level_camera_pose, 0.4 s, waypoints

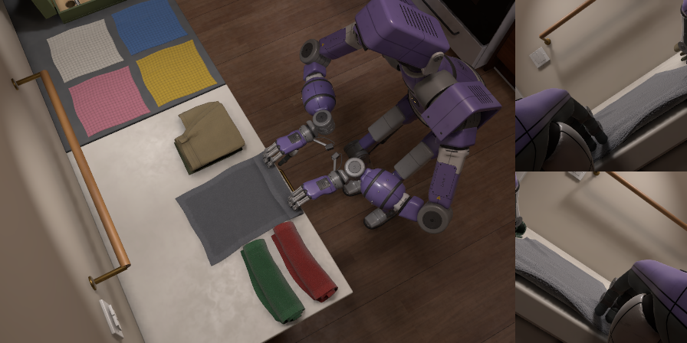R 56 1611 813, -51 80 -30, -72 -59 -37, 42, tips 15 18 124, 21 75 125, 4 75 125, -12 76 122. L 129 1613 672, -54 81 -24, 72 59 37, 43, tips 15 -18 124, 21 -76 125, 4 -76 125, -12 -76 122. Base. Camera 2415, 0 90 44, 100 0 0
R514903453449580470428441463042t500500500i500500500m500500500r500500500 L532903418446581476572559537043t500500500i500500500m500500500r500500500 B500500500

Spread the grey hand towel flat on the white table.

R515905454431561461445421472042i500501500m500499501 L533905419428561467554579528042i500501500m501502500
